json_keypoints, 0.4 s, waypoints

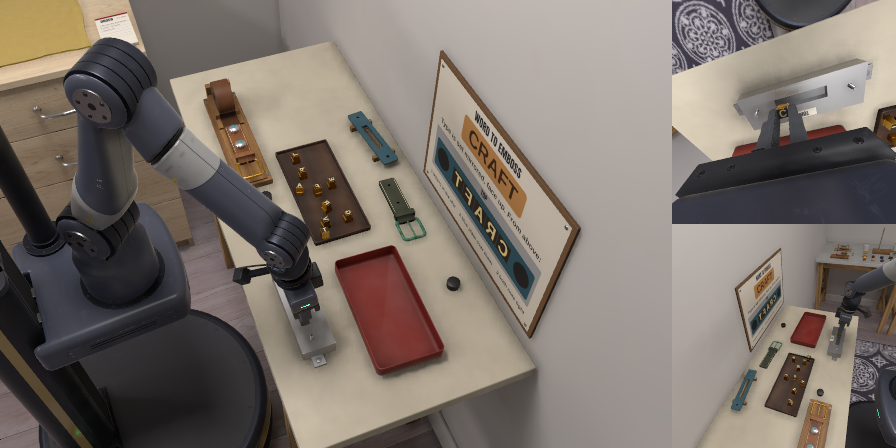R 337 -256 62, 11 0 -99, 8 100 1, 15. Base. Camera 116 -862 1117, 27 56 -78, 90 -44 0
{"arm": {"points": [324.6, -256.1, 181.3, 336.0, -273.8, 61.9, 339.0, -239.1, 62.1]}, "base": [0.0, 0.0, 0.000]}

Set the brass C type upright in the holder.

{"arm": {"points": [363.5, -260.5, 177.7, 341.6, -272.0, 59.5, 344.0, -245.0, 59.5]}, "base": [-0.1, 0.0, 0.000]}
